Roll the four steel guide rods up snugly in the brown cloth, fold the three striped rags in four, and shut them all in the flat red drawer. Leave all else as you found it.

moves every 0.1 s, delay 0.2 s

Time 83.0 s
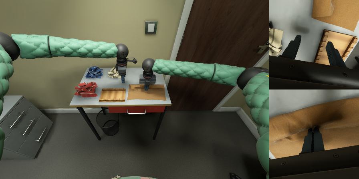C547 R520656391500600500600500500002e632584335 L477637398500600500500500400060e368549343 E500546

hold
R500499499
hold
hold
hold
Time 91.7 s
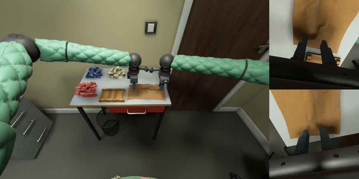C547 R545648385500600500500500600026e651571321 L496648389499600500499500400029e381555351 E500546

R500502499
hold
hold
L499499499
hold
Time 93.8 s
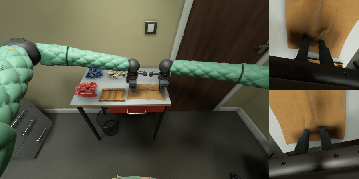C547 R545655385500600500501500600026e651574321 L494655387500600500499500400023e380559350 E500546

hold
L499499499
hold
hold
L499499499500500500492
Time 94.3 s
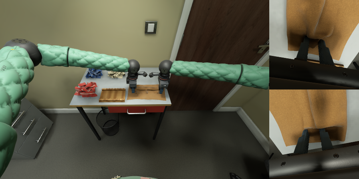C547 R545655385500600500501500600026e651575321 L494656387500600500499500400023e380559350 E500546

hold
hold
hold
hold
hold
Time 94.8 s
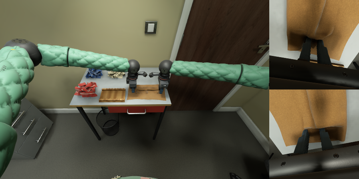C547 R545655385500600500501500600026e651575321 L494656387500600500499500400015e380559350 E500546

L499498499500500500495
hold
hold
hold
L499499499500500500497
hold
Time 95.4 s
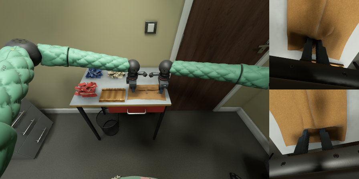C547 R545655385500600500501500600026e651575321 L494655387500600500499500400010e380559350 E500546

hold
hold
hold
hold
hold
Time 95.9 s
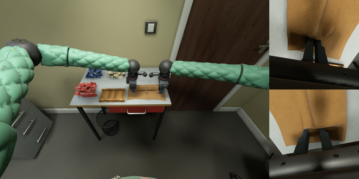C547 R545655385500600500501500600026e651575321 L494656387500600500499500400006e380559350 E500546

hold
hold
hold
hold
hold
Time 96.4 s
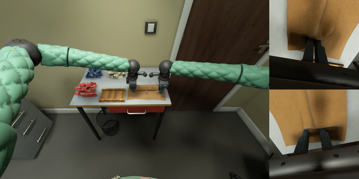C547 R545655385500600500501500600026e651575321 L494656387500600500499500400006e380559350 E500546

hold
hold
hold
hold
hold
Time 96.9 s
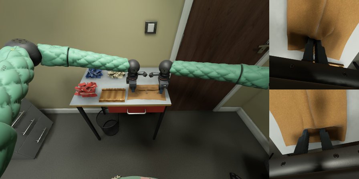C547 R545655385500600500501500600026e651575321 L494656387500600500499500400006e380559350 E500546

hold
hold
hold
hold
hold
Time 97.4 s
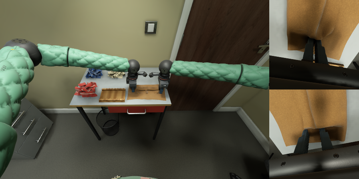C547 R545655385500600500501500600026e651575321 L494656387500600500499500400006e380559350 E500546

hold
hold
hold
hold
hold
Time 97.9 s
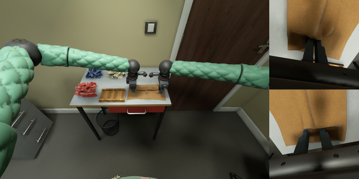C547 R545655385500600500501500600026e651575321 L494656387500600500499500400006e380559350 E500546

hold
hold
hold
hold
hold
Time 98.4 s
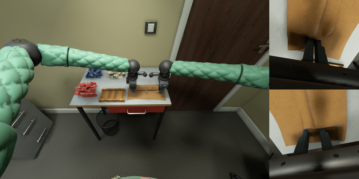C547 R545655385500600500501500600026e651575321 L494656387500600500499500400006e380559350 E500546

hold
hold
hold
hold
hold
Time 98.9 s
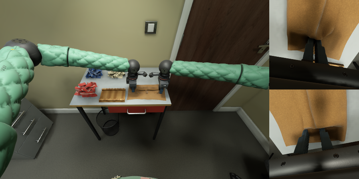C547 R545655385500600500501500600026e651575321 L494656387500600500499500400006e380559350 E500546

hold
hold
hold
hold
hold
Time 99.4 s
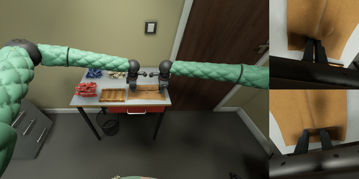C547 R545655385500600500501500600026e651575321 L494656387500600500499500400006e380559350 E500546

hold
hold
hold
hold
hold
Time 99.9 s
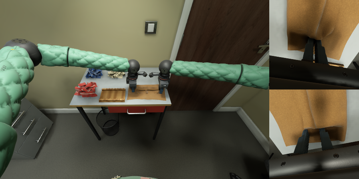C547 R545655385500600500501500600026e651575321 L494656387500600500499500400006e380559350 E500546

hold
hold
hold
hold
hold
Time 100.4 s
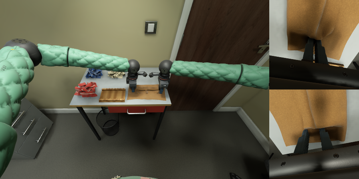C547 R545655385500600500501500600026e651575321 L494656387500600500499500400006e380559350 E500546

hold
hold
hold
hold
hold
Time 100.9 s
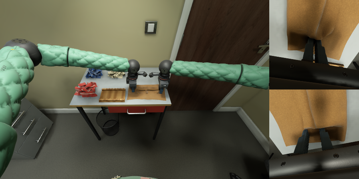C547 R545655385500600500501500600026e651575321 L494656387500600500499500400006e380559350 E500546

R499499499
hold
R499500499
hold
hold
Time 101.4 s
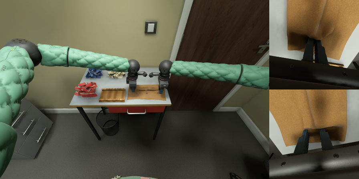C547 R545656385500600500501500600026e651575321 L494656387500600500499500400006e380559350 E500546

R499500499
hold
R499499499500500500494
L500499499
R499499499500500500494
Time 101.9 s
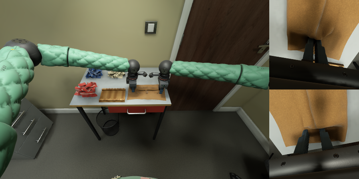C547 R545656385500600500501500600026e651575321 L494656387500600500499500400006e380559350 E500546

hold
R499499499500500500495
hold
R500499499500500500495
hold
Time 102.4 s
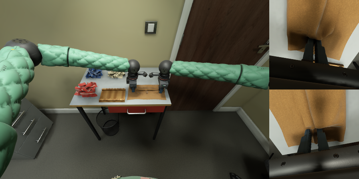C547 R545656385500600500501500600015e651575321 L494656387500600500499500400006e380559350 E500546

R499500499500500500497
R499499499
hold
hold
hold
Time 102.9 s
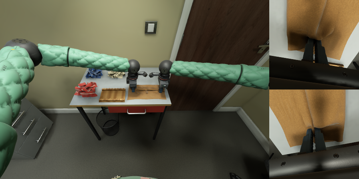C547 R545656385500600500501500600007e651575321 L494656387500600500499500400006e380559350 E500546

hold
hold
hold
hold
hold
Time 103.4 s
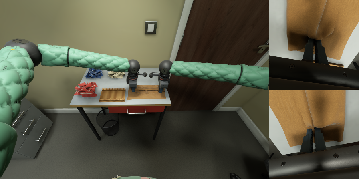C547 R545656385500600500501500600007e651575321 L494656387500600500499500400006e380559350 E500546

hold
hold
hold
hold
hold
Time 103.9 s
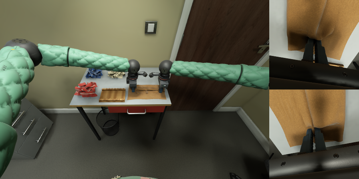C547 R545656385500600500501500600007e651575321 L494656387500600500499500400006e380559350 E500546

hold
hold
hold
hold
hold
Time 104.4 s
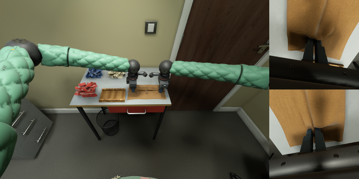C547 R545656385500600500501500600007e651575321 L494656387500600500499500400006e380559350 E500546

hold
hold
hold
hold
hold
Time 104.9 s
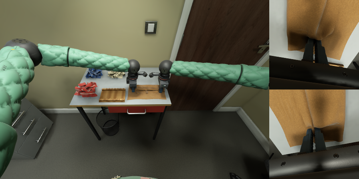C547 R545656385500600500501500600007e651575321 L494656387500600500499500400006e380559350 E500546

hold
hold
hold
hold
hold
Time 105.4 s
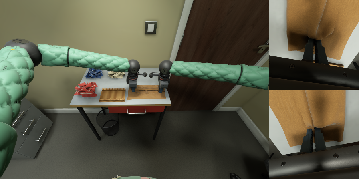C547 R545656385500600500501500600007e651575321 L494656387500600500499500400006e380559350 E500546

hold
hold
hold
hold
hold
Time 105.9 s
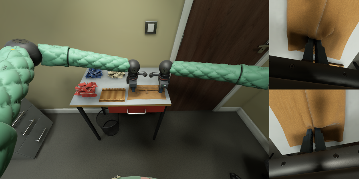C547 R545656385500600500501500600007e651575321 L494656387500600500499500400006e380559350 E500546

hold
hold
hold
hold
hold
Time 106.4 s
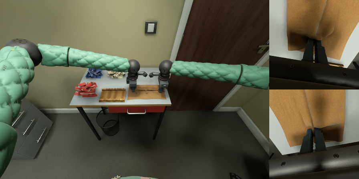C547 R545656385500600500501500600007e651575321 L494656387500600500499500400006e380559350 E500546

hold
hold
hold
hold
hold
